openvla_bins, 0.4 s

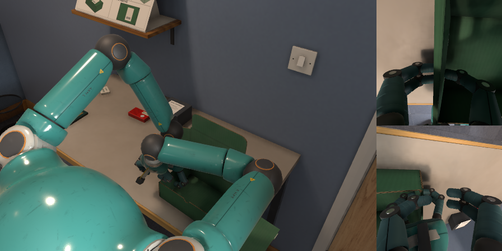R -113 164 1078, -8 45 89, -86 -49 16, 25, tips 0 -21 129, 12 20 131, -12 20 130. L -56 206 1132, -2 80 61, 77 40 -50, 12, tips 0 16 130, 12 -13 129, -12 -13 129. Base. Camera 871, 2 -79 -61

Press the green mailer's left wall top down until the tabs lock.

128 131 130 128 128 128 50 128 128 129 128 128 128 128 128 128 128 128 128 128 128 128 0 128 128 128 128 128 128 128 128 128 128 128 128
